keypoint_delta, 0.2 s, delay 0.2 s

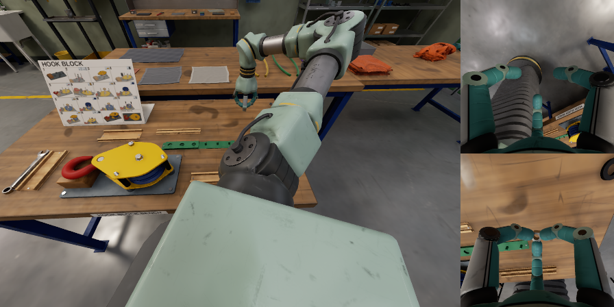R 68 416 627, 0 100 0, 82 0 -57, 12, tips 0 -15 132, 12 6 132, -12 6 132. L -495 298 -354, 0 100 0, -98 0 20, 57, tips 0 36 138, 32 -18 138, -32 -18 138. Base. Head -73 50. Camera 1353, 0 77 64, 100 0 0

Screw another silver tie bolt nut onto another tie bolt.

R379495482506499483494500517t500504498i495497496m504499498 L500500500505500499496500501t500500500i500500500m499500500 B500500500 E500500
